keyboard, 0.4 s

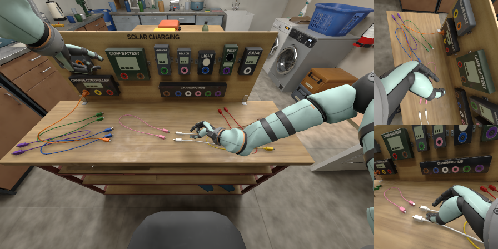R 23 432 316, -79 61 5, 7 0 100, 11, tips 13 23 104, 12 56 105, 5 37 62. L -276 173 395, 54 45 71, 64 -77 1, 11, tips 12 -23 104, 13 -56 105, 6 -37 62. Base. Head 0 42. Camera 504, 0 76 64, 100 0 0

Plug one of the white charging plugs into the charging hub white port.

R> a3 f5
